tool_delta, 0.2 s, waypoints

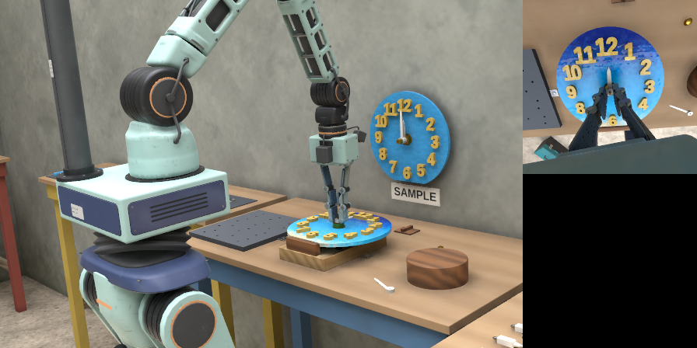R 140 445 1549, 0 100 0, 78 0 -62, 14. Base. Camera 535, -2 21 98, 100 8 0

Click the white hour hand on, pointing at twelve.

R500500515500500500486 B500500500
